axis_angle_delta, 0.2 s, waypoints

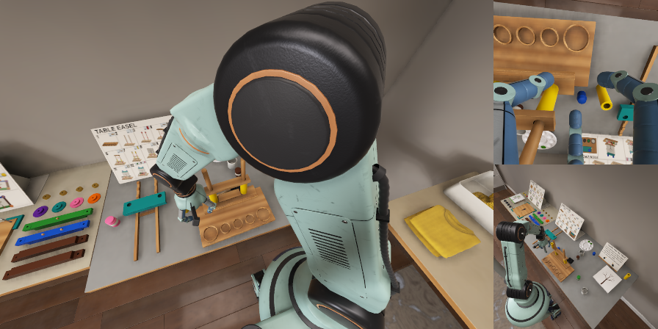R 313 285 993, 1 -1 -100, 41 91 -1, 61, tips 0 -38 147, 33 19 147, -34 19 147. Base. Head -17 53. Camera 40 188 1562, 58 -18 -79, -30 -96 0

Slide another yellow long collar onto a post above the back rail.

position: 4.2 4.0 -3.4; rotation: 0.09 0.04 0.99 3.5; gripper: 6.1; thumb: 0.0 0.0 0.0; index: 0.0 0.0 0.0; middle: -0.1 0.1 0.0
head: 0.1 0.0
